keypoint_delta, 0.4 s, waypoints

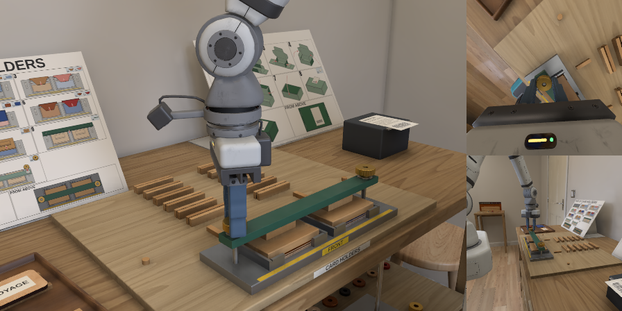R -3 280 547, 0 100 0, -16 0 99, 31. Base. Camera 1191, -1 33 94, 100 2 0

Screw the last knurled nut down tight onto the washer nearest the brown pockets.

R500500500466500527533500474
